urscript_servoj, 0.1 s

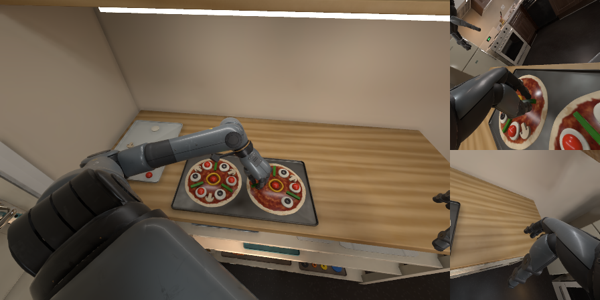R joints 36 85 -20 125 -113 80 -125, 488 -224 1094, 0 0 -100, 99 -12 0, 96, tips 17 -13 122, 29 106 123, 6 107 125, -18 107 121. L joints 8 57 -20 127 85 -70 -56, 437 160 916, 14 -8 -99, 8 99 -7, 0, tips 16 -34 123, 24 -56 125, 6 -44 66, -13 -41 59. Torso joints 698. Base. Head 38 48. Camera 112 48 1452, 53 41 -74, 62 -79 0
servoj([0.6232, 1.4765, -0.3556, 2.1799, -1.9786, 1.4011, -2.1839]) # right
rq_move(0) # right
set_thumb([0.017, -0.013, 0.122]) # right
set_index([0.029, 0.106, 0.123]) # right
set_middle([0.006, 0.107, 0.125]) # right
set_ring([-0.018, 0.107, 0.121]) # right
servoj([0.1358, 0.9913, -0.3456, 2.2105, 1.4837, -1.2134, -0.9789]) # left
rq_move(255) # left
set_thumb([0.016, -0.034, 0.123]) # left
set_index([0.024, -0.056, 0.125]) # left
set_middle([0.006, -0.044, 0.066]) # left
set_ring([-0.013, -0.041, 0.059]) # left
set_torso([0.698])
set_base([0.000, 0.000, 0.0000])
set_head([0.6632, 0.8360])

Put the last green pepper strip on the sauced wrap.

servoj([0.6223, 1.4775, -0.3545, 2.1811, -1.9775, 1.4006, -2.1830]) # right
servoj([0.1637, 0.9593, -0.3986, 2.2036, 1.4555, -1.2084, -0.9872]) # left
set_thumb([0.017, -0.040, 0.122]) # left
set_index([0.023, -0.051, 0.123]) # left
set_base([0.000, 0.000, 0.0005])
set_head([0.6617, 0.8366])
